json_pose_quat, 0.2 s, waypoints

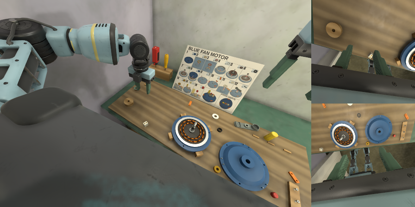R 422 -149 402, -1 0 -100, -2 -100 0, 73. L 453 283 186, -1 0 -100, -2 -100 0, 49. Base. Camera 112 35 573, 57 30 -77, 46 -89 0
{"right": {"position": [0.422, -0.149, 0.402], "rotation": [0.001, -1.000, 0.009, 0.003], "gripper": 0.073}, "left": {"position": [0.453, 0.283, 0.186], "rotation": [0.002, -1.000, 0.012, 0.003], "gripper": 0.049}, "base": [0.000, 0.000, 0.000]}

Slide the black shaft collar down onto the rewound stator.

{"right": {"position": [0.441, -0.149, 0.356], "rotation": [0.001, -1.000, 0.023, 0.003], "gripper": 0.038}, "left": {"position": [0.484, 0.317, 0.172], "rotation": [0.003, -1.000, 0.011, 0.003]}}
